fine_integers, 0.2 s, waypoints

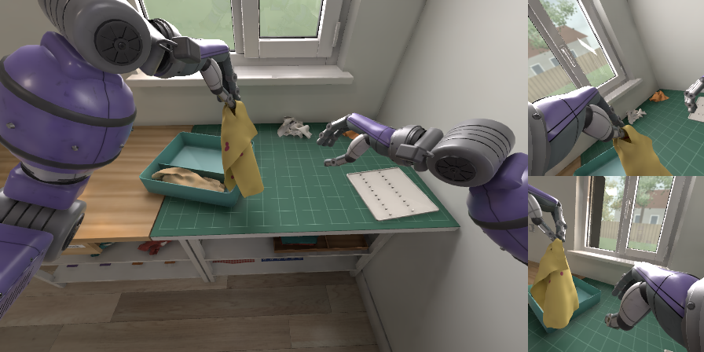R 525 -122 242, 25 55 -79, 91 15 39, 36, tips 15 21 124, 21 72 125, 4 73 125, -13 72 122. L 554 80 345, 31 -26 -92, -89 26 -37, 0, tips 15 -38 126, 22 -51 126, 2 -47 125, -13 -47 122. Base. Head 2 45. Camera 168 3 515, 71 3 -71, 4 -100 0
52482,-12177,24170,-17140,-22714,-9365,3611,1501,2121,12397,2077,7209,12547,390,7255,12507,-1261,7248,12185,55377,8037,34537,-17557,24104,-6103,0,1501,-3763,12560,2240,-5061,12579,221,-4719,12509,-1280,-4676,12194,0,0,0,364,7838

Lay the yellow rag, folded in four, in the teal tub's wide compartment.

52310,-11716,24637,-16694,-21476,-9915,3603,1496,2148,12405,2078,7214,12547,387,7280,12481,-1263,7241,12188,55505,7371,34582,-16419,25155,-6337,0,1978,-7529,10674,1792,-2785,11484,541,-3718,11931,-1280,-4671,12195,1,18,0,341,7838
